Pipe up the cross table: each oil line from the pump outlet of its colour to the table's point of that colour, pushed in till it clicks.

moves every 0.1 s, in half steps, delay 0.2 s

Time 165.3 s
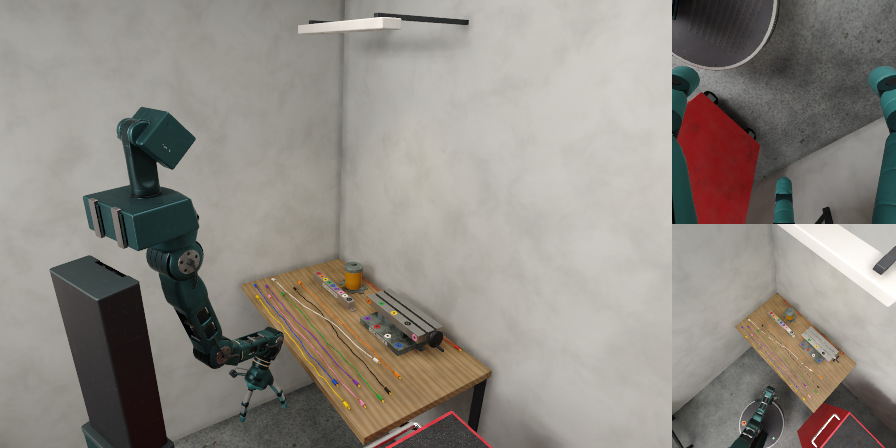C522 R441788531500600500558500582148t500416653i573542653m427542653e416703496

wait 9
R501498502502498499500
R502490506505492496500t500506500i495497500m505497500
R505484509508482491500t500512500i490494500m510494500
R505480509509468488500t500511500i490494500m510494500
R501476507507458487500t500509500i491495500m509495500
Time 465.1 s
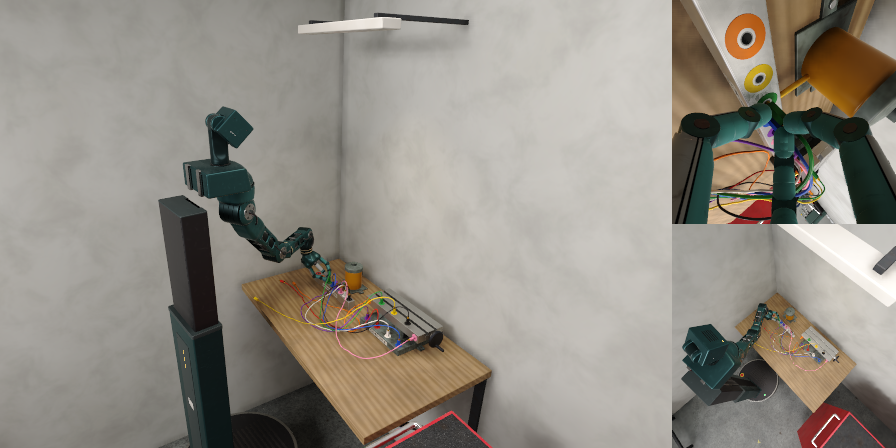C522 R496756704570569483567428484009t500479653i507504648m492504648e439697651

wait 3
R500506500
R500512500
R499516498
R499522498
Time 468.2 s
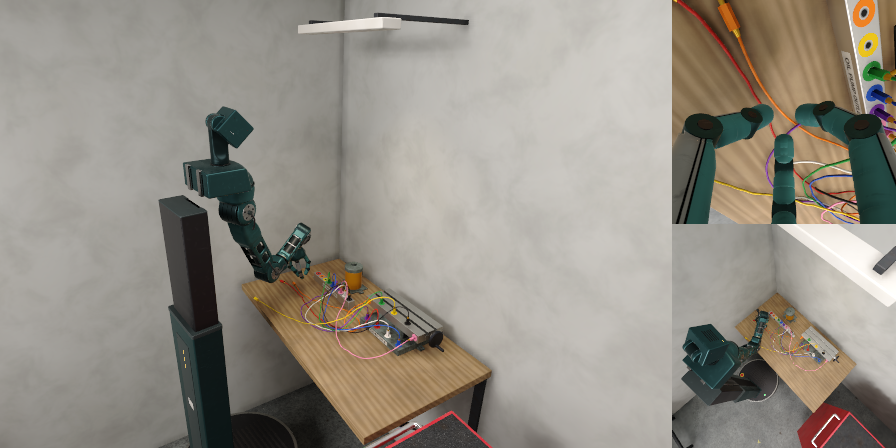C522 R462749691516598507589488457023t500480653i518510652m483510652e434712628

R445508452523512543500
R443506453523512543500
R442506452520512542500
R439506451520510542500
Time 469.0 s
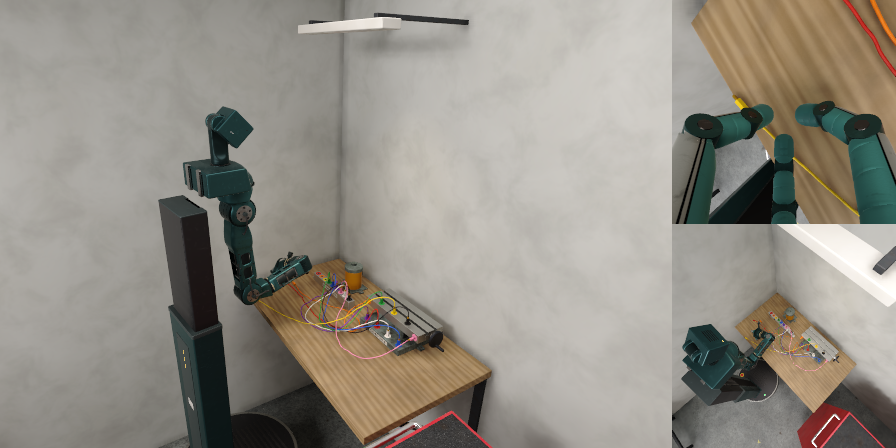C522 R435751672461582541567556451023t500480653i518510652m483510652e416718601

R427540471518512536500
R446546489510508523500
R470542503
R488526507501500502500
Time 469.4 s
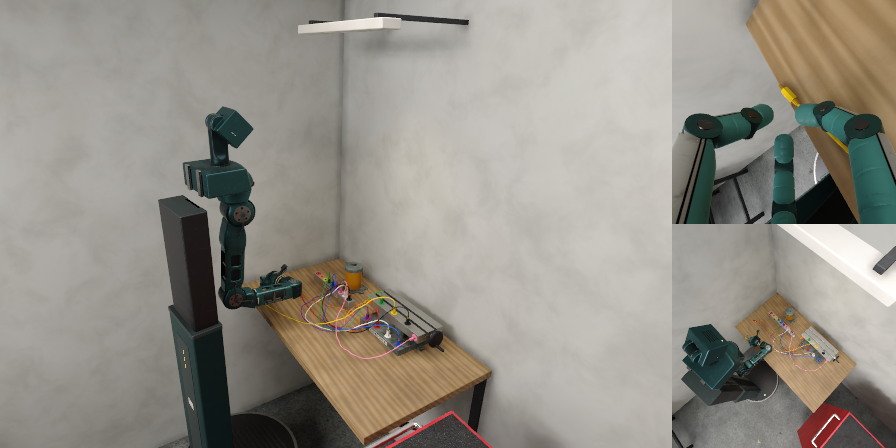C522 R421758666447565554546576454023t500480653i518510652m483510652e405717594

hold
hold
hold
R493506513
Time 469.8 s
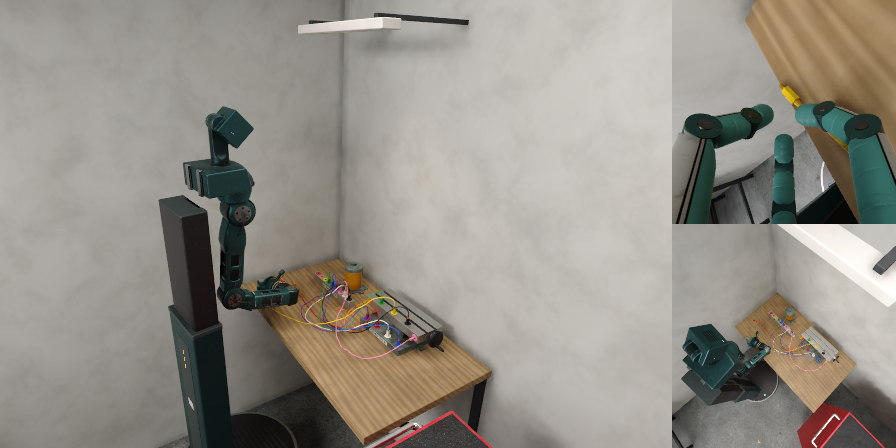C522 R419761667446564555545577454023t500480653i518510652m483510652e405717594

R484512525
R481518530
R482520529
R484524525500502500500
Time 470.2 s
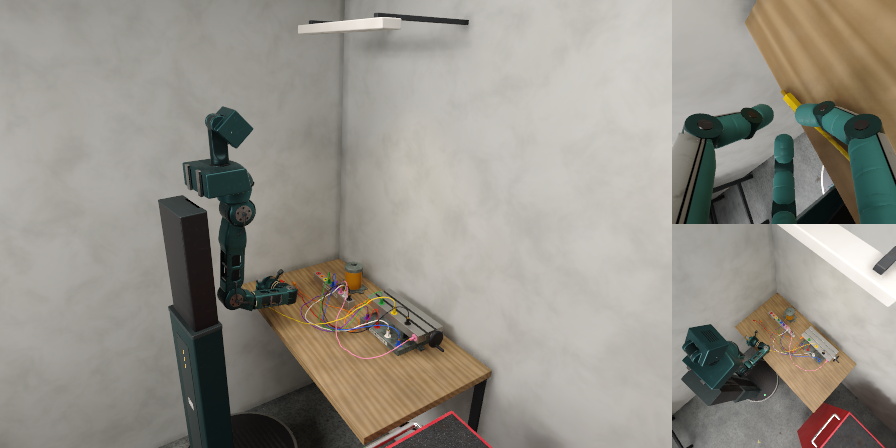C522 R417763671446564554545576454023t500480653i518510652m483510652e407718593

R486528518
R492526509
R497518502
hold
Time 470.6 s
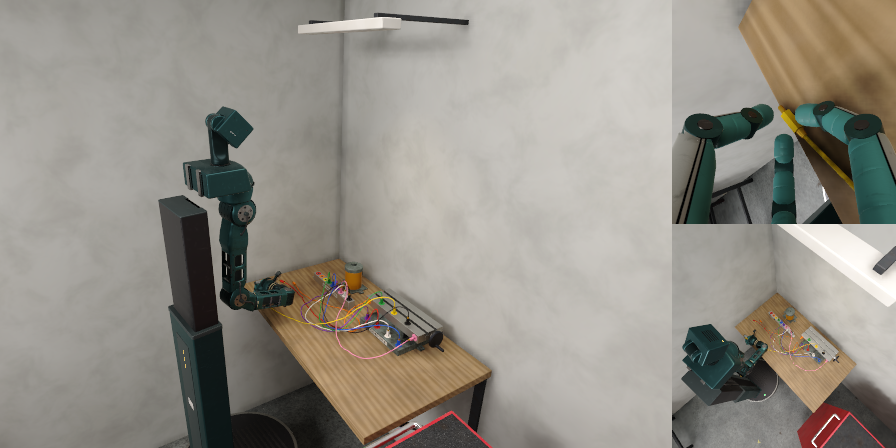C522 R414769675447564555545576454023t500480653i518510652m483510652e409718594

R500504500
hold
hold
R501504502t500504500i499499501
R502504503t500506500i497498501
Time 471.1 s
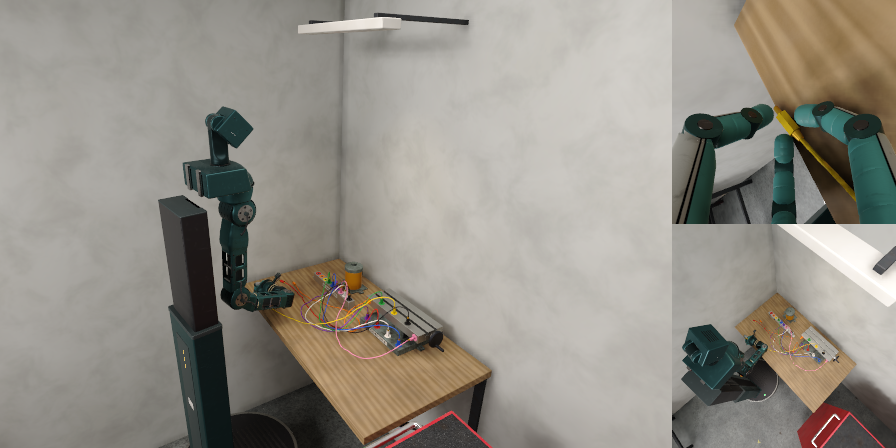C522 R414770675447564555545577454023t500480653i517510652m482510653e409718594

R502506503t500506500
Rt500506500i496498500
Ri496497500
Rt500504498i496497498m504497498
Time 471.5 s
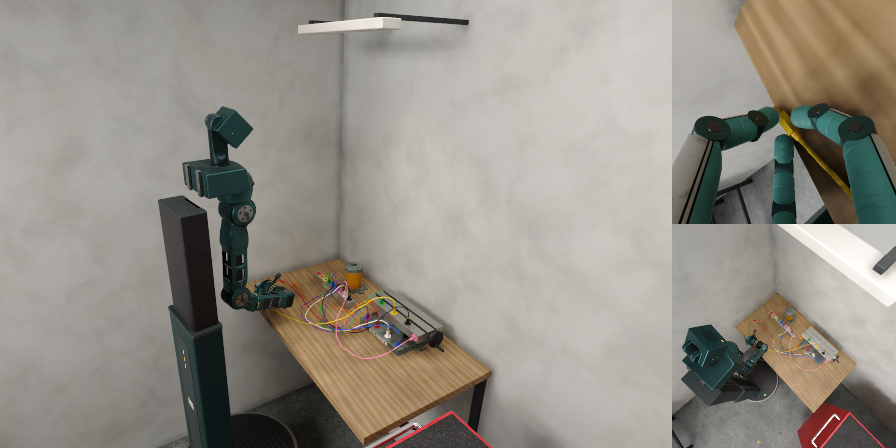C522 R414770675446564555545577454015t500487653i513508652m483510652e410718595

Rt500515491i481489488m520489489
Rt500526480i468482471m534480473
Rt500531473i463479458m543475458
Rt500529475
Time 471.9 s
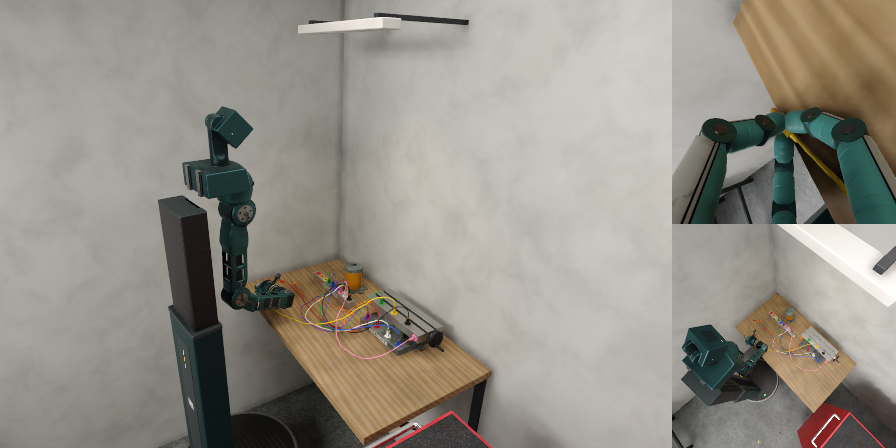C522 R413770675446564554545577454003t500496649i507504650m485509651e410718595

Rt500527477i463479459
Rt500523481i463479461m535480466
Rt500524481
R500498500t500525479i462478457m537479463
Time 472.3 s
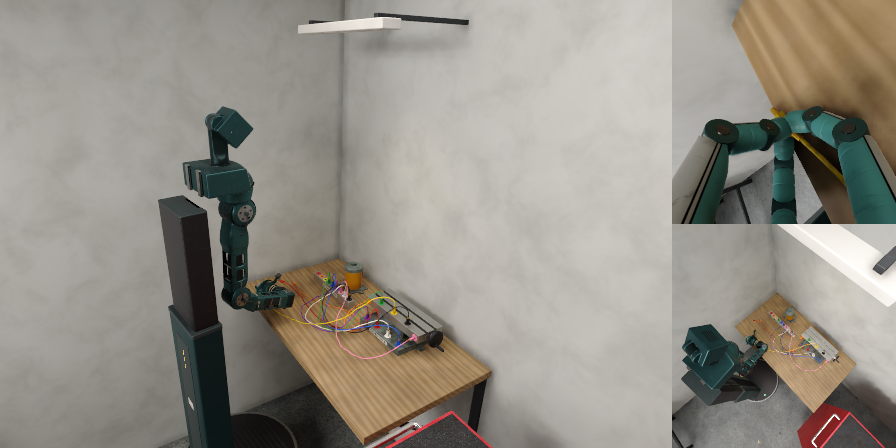C522 R414770676447564555545577454000t500499646i508505650m489506649e410718595

R500494500
R500482500t500521483i464479464m534480467
R503456500499500498500t500517488i469482472m529483475
R513436507497496492500t500515489i470483474m528484477
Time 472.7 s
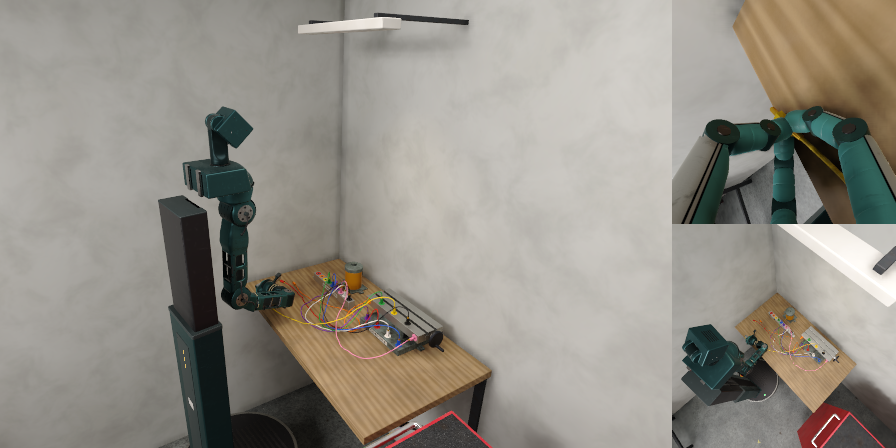C522 R414769676447565555545576454000t500500646i508505650m489506649e409718594

R536436523493490478500
R556446535489484466500t500516489
R566462540486482460500
R570476541485484458500
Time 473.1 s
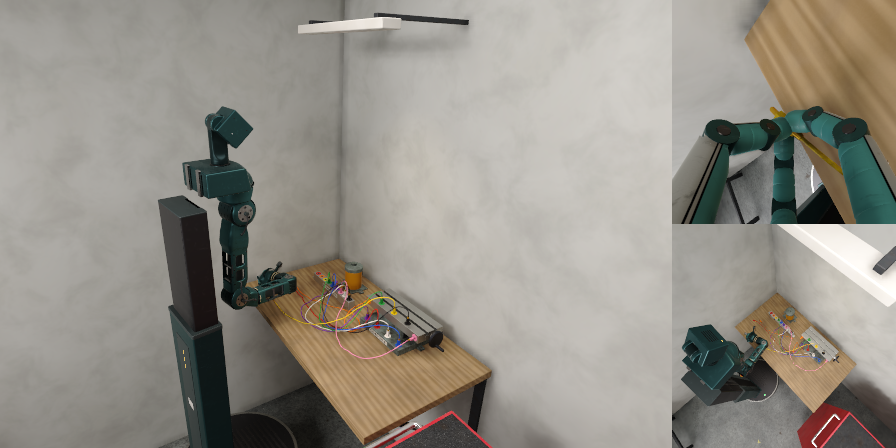C522 R421756680454575548559566454000t500499647i509505650m489506650e412718597

R569484540484484457500
R567486537484482457500t500516488
R566486535484482457500
R564488536484484457500t500518486i469482471m530483474
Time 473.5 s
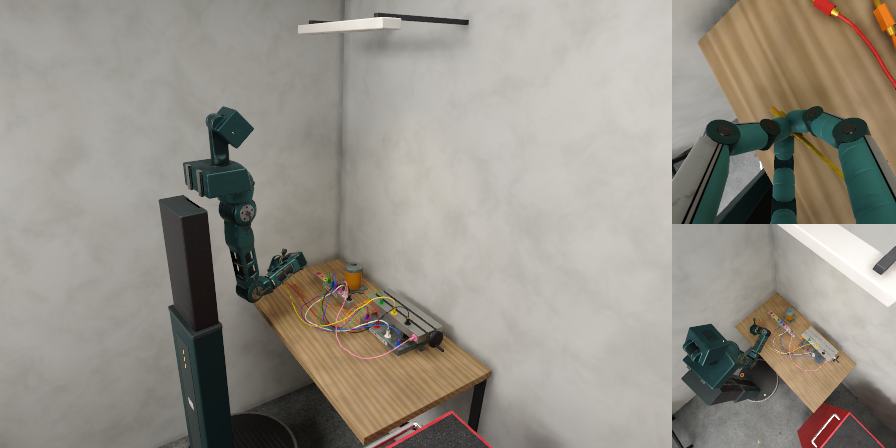C522 R436753688475591534581539457000t500499647i509505650m489506650e424717610

R564488536484484457500t500516488i470483474m528484477
R566488535482484458500t500518486i469482471m530483474
R566488535482484458500i468481470m530483473
R564486536484484457500i469482471m530483474
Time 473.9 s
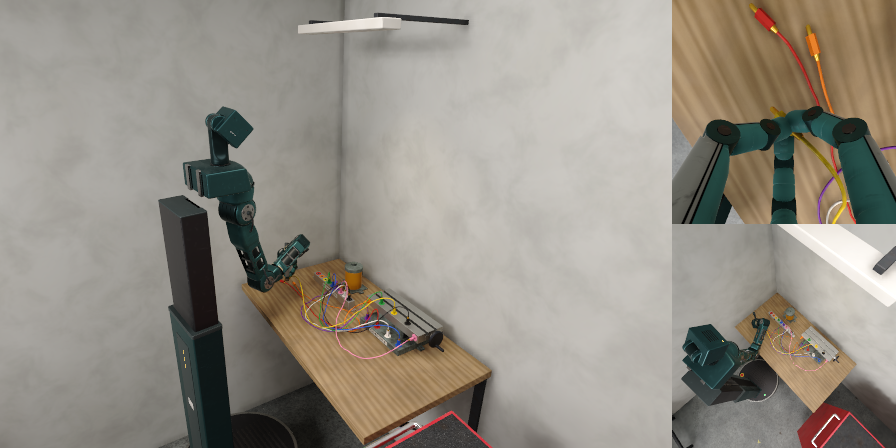C522 R451750695502598521593506465000t500499647i509505650m489506650e431714624

R563486535484484457500t500521484i465480466m533481469
R561486533481484456500t500524480i462478460m536479464
R563488532481486456500t500525478i461478457m537479461
R565490531482486458500
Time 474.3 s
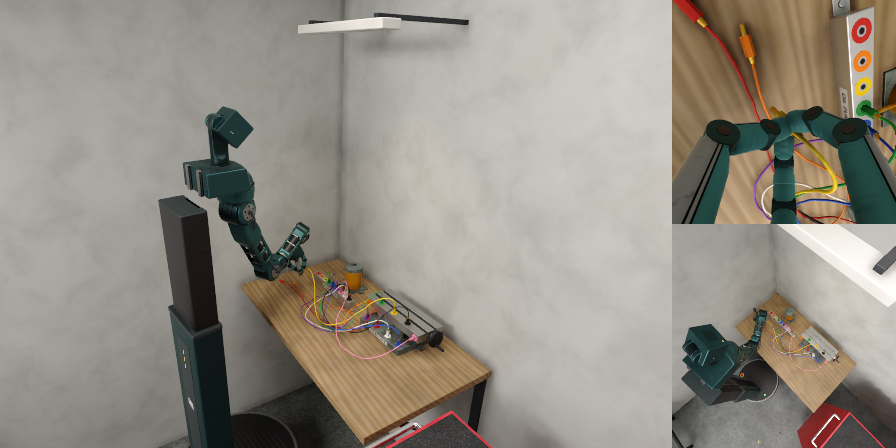C522 R466748702531595510593472478000t500500647i509505650m490506650e435708637

R565494528482484458500t500524479
R567502527482484458500
R568522525484484460500
R562538520486486465500
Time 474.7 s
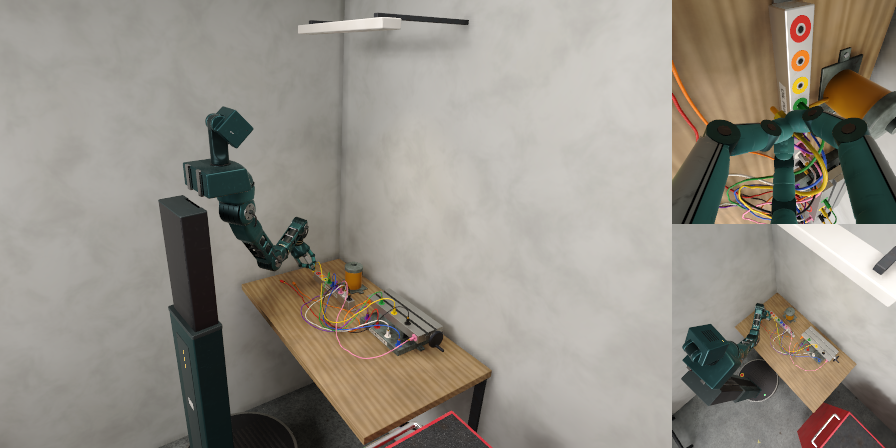C522 R480746708558582503582443493000t500500646i509505650m490506650e436702646

R543544510492492481500
R522538503
R509522498
Rt500522482i462478459m536479463
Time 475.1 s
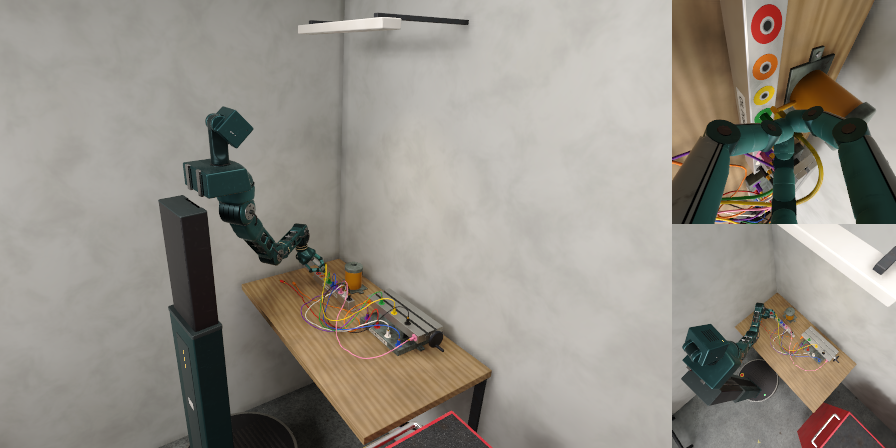C522 R490754711570572502572430503000t500501645i509505650m490506650e437700649

Rt500517487i466480467m532482471
Rt500513491i470483474m528484477
R499502498501502494500
R500506497500502480500t500514490
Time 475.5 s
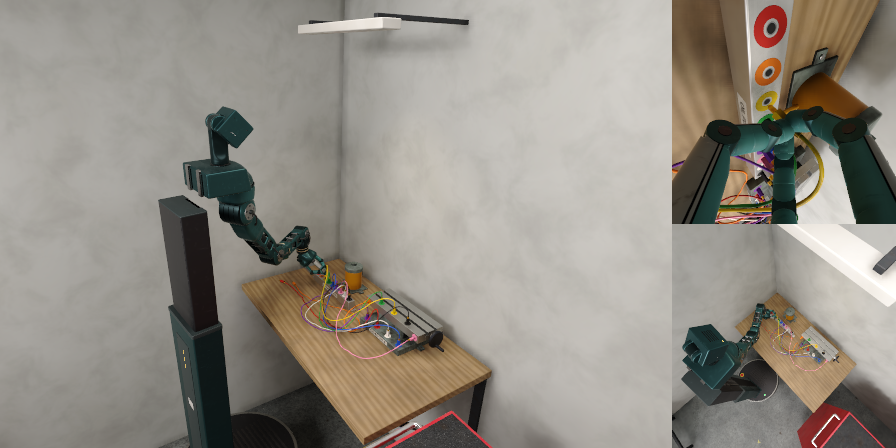C522 R491755711570572503572430502000t500501645i509505650m490506650e437700649

R498508497499500473500
R498508497499500483500
R500506500
R500506500
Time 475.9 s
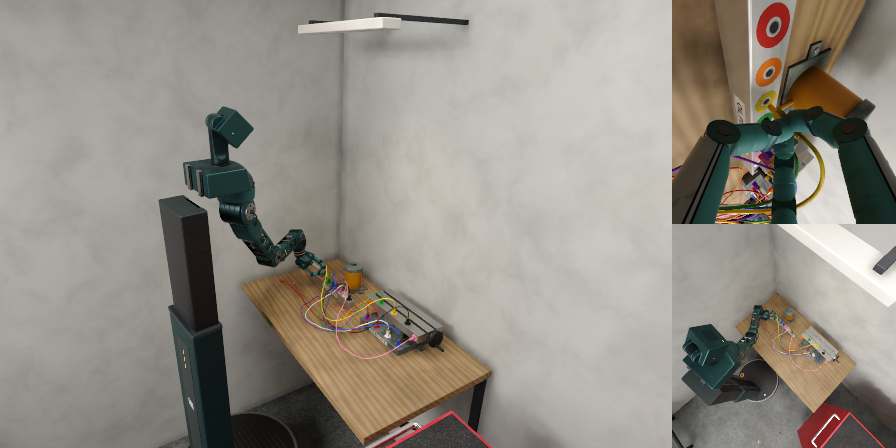C522 R491756710579562502562421502000t500501646i509505651m490506650e433702648

R500506500
R500508500
R500510500t500516488i468482471m530483474
R500514500t500519485i465480465m533481468
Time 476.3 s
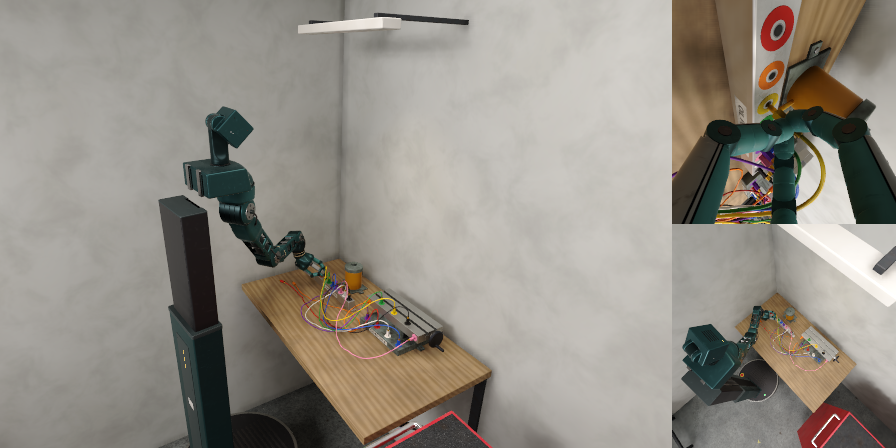C522 R491757711579561502561421502000t500501646i509505651m490506650e433702648

R500518500t500522482i462478459m536479463
R502524499t500522481i461477457m537478461
R500526497
hold
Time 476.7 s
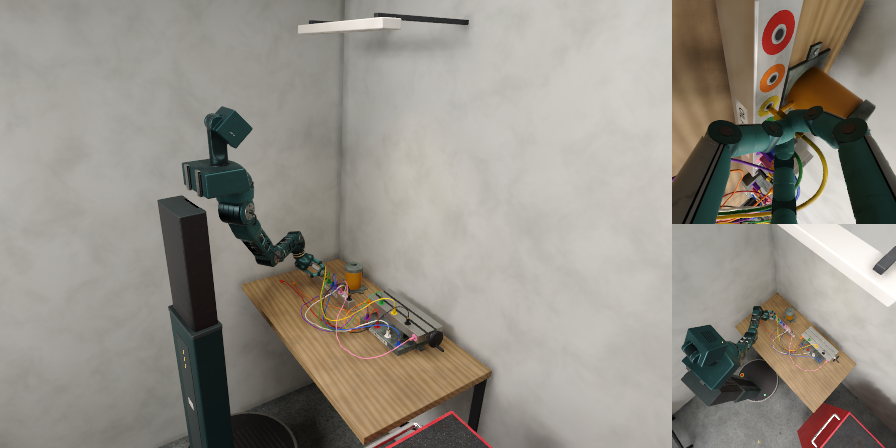C522 R491758711580560502560420501000t500502645i509505651m489506650e433701649

hold
hold
hold
R500504497
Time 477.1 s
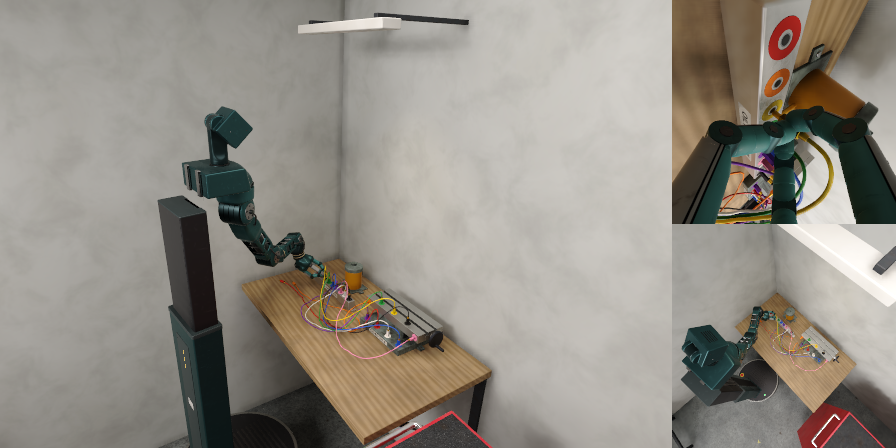C522 R491759711580561502560420501000t500503644i509505651m489506650e433701649

R499496498
R500490500
R501488502t500519485i462478460m536479464
Rt500514489i466481469m531482472
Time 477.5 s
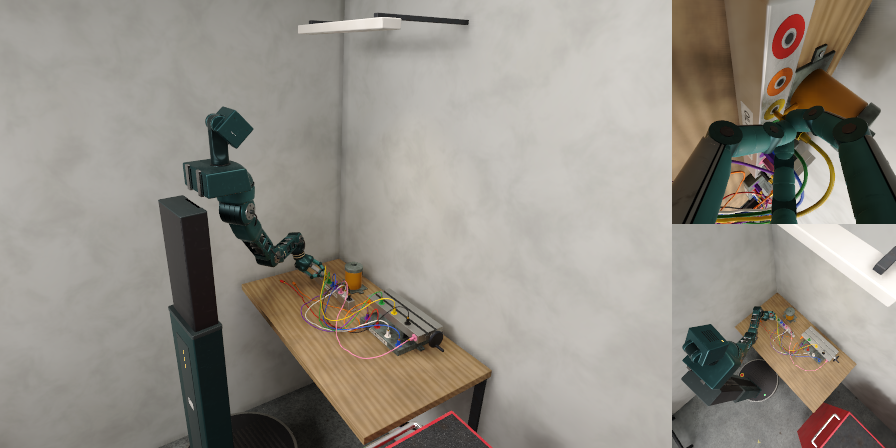C522 R491758711579561502561421502001t500503644i509505651m490506650e433702648

Rt500511491i469482473m528484476
hold
Rt500512491
R500500500500500497500
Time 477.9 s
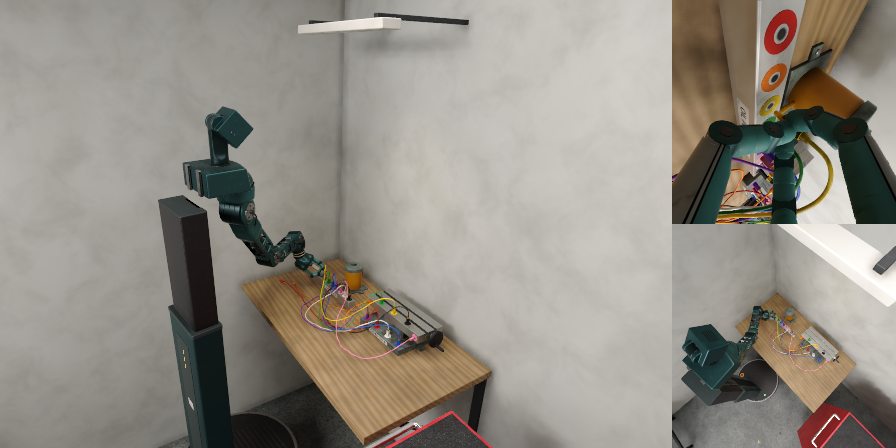C522 R490757711579562502562421502000t500502645i509505651m490506650e433701648

R498500501501500489500
R497502500501500482500
R499504498502500476500
R499504498502500476500
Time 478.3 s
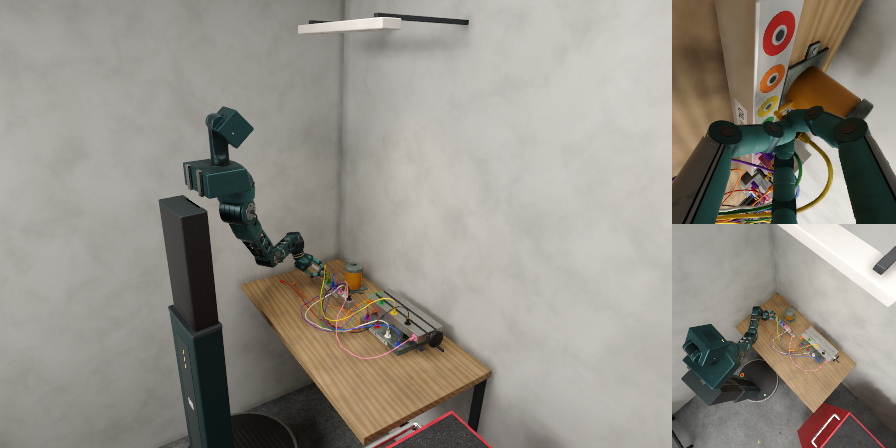C522 R490757711583556502556417501000t500502645i509505651m490506650e432702648

R500506500500500484500
R500506500
R500506500
R500506500
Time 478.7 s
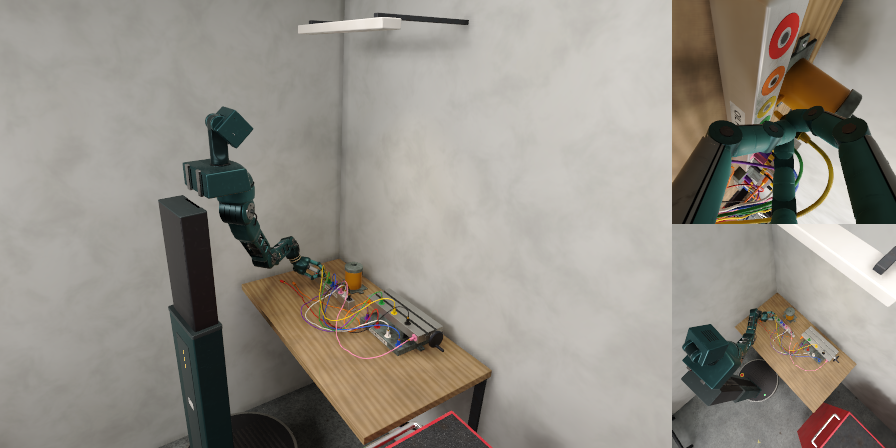C522 R491758711589546502546411501000t500502645i509505651m490506650e429703647

R500506500
R500508500
R500508500
R500510500
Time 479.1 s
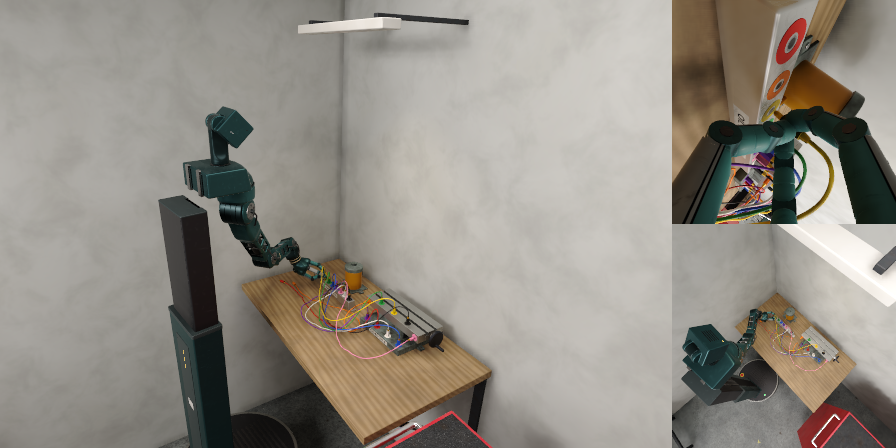C522 R491760711589546502546411501000t500502645i509505651m490506650e429703648

R500512500t500515488i466480468m531482471
R500516500t500518485i463479462m535480466
R502516499t500521482i460477456m537478460
hold
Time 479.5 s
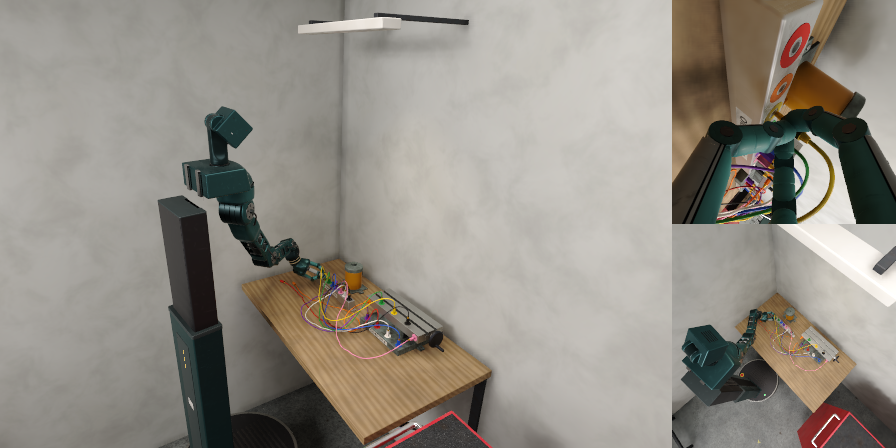C522 R490760711589545503545411500001t500503644i509505651m489506650e429702649

hold
Rt500519483i461477457m537479461
Ri461477458m537479462
Rt500518484
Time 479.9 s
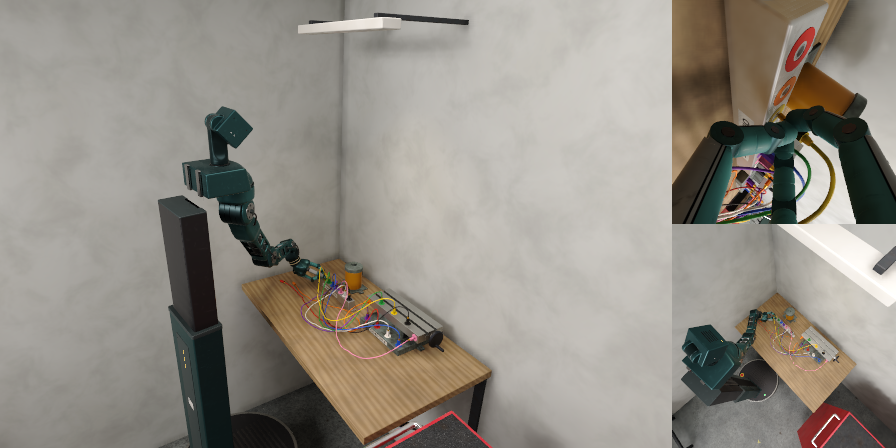C522 R490761711589545503545411501001t500504644i510506651m489506650e429702649

hold
hold
hold
R502508499
R502512499
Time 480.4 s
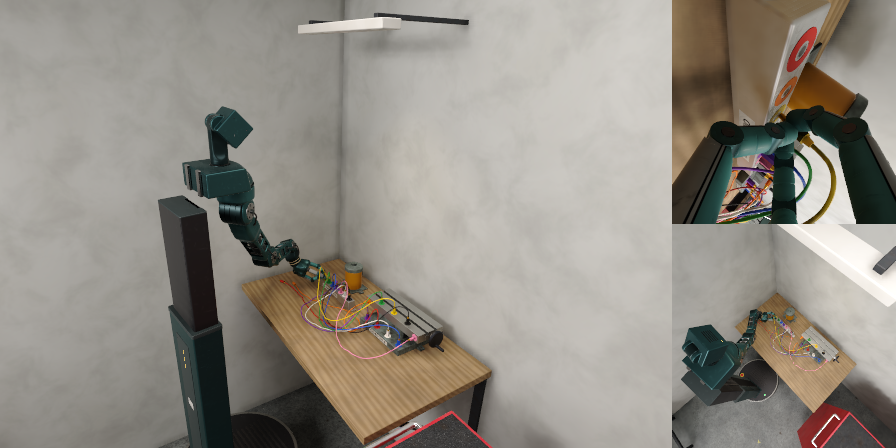C522 R490761711589545503545411501002t500504644i510506651m489506650e429702648

R502514499m537479461
R500514500i460477457
hold
hold
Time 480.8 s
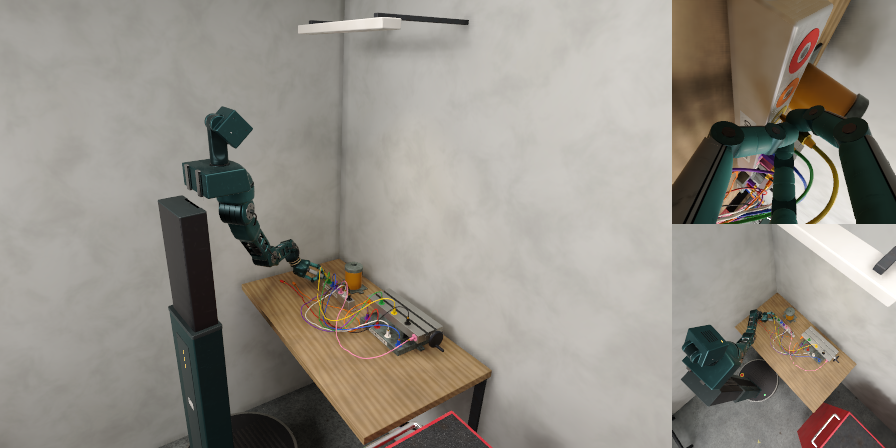C522 R491762711589545503545411500002t500505643i510506651m489506650e430702649

hold
Ri460477458m537479462
Rt500516486
Rt500514490i463479465m533481469
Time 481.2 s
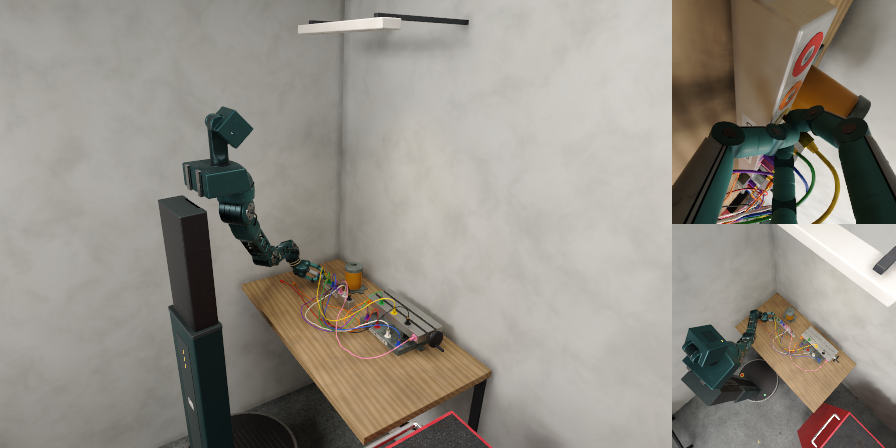C522 R490763711589546502546411501002t500506642i509505651m490506649e430702649

R500500497t500484510i501501502m497502503
Ri500500502m500500503
hold
Rm501499500
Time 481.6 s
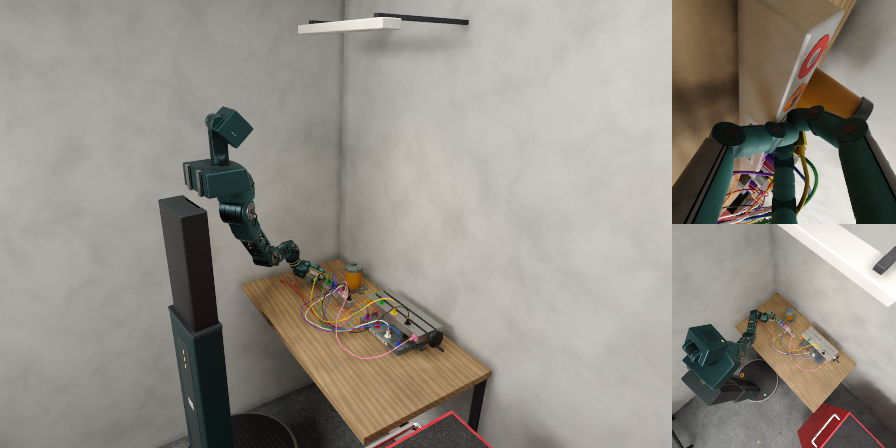C522 R490762711589546503546411501003t500503645i511507653m488507652e430702649

Rt500485508m503498500
Rt500483508m503498499
Rt500480509
Rt500478509
